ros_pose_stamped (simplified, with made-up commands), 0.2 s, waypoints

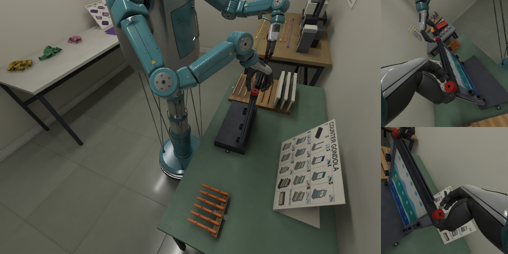R 480 -116 1159, 0 -1 -100, 89 45 -1, 39, tips 15 20 124, 24 74 126, 7 74 125. L 480 213 1158, 0 2 -100, -19 98 2, 38, tips 14 -20 125, 24 -73 125, 7 -74 125. Base. Camera 501 -772 1600, -31 60 -74, 91 41 -5
right_pose: {position: {x: 0.4797, y: -0.1159, z: 1.1589}, orientation: {x: 0.523, y: 0.853, z: -0.007, w: 0.002}}
right_gripper: {position: 0.0385}
right_thumb: {thumb_x: 0.0152, thumb_y: 0.0202, thumb_z: 0.1244}
right_index: {index_x: 0.0241, index_y: 0.0737, index_z: 0.1260}
right_middle: {middle_x: 0.0067, middle_y: 0.0736, middle_z: 0.1255}
left_pose: {position: {x: 0.4804, y: 0.2132, z: 1.1585}, orientation: {x: -0.097, y: 0.995, z: 0.008, w: 0.001}}
left_gripper: {position: 0.0385}
left_thumb: {thumb_x: 0.0145, thumb_y: -0.0200, thumb_z: 0.1245}
left_index: {index_x: 0.0235, index_y: -0.0730, index_z: 0.1249}
left_middle: {middle_x: 0.0068, middle_y: -0.0739, middle_z: 0.1250}
base: {forward: 0.0000, left: 0.0000, turn_left: 0.000}

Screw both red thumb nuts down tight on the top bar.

right_pose: {position: {x: 0.4815, y: -0.1151, z: 1.1589}, orientation: {x: 0.297, y: 0.955, z: -0.001, w: 0.000}}
right_gripper: {position: 0.0389}
right_thumb: {thumb_x: 0.0154, thumb_y: 0.0202, thumb_z: 0.1245}
right_index: {index_x: 0.0241, index_y: 0.0742, index_z: 0.1259}
right_middle: {middle_x: 0.0067, middle_y: 0.0742, middle_z: 0.1255}
left_pose: {position: {x: 0.4823, y: 0.2140, z: 1.1605}, orientation: {x: -0.335, y: 0.942, z: 0.005, w: 0.002}}
left_gripper: {position: 0.0386}
left_thumb: {thumb_x: 0.0146, thumb_y: -0.0200, thumb_z: 0.1245}
left_index: {index_x: 0.0234, index_y: -0.0724, index_z: 0.1248}
left_middle: {middle_x: 0.0068, middle_y: -0.0737, middle_z: 0.1251}
base: {forward: 0.0000, left: -0.0001, turn_left: 0.000}
